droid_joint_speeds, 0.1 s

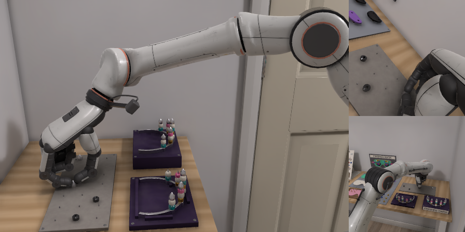R joints 39 36 72 18 56 -76, 695 -372 6, 0 -1 -100, 100 8 0, 0, tips 24 53 154, 26 79 156, 9 62 101, -14 57 91, -30 56 82. Torso joints 329. Base. Camera 737 351 440, -35 -87 -36, -93 37 1

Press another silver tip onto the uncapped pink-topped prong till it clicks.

[0.00, -0.03, -0.07, -0.08, 0.10, 0.04, 1.00, 0.002, 0.017, -0.003, 0.002, -0.013, 0.001, 0.001, 0.001, -0.016, -0.002, -0.001, -0.016, 0.001, 0.002, -0.015, 0.000, 0.000, 0.000, 0.00]
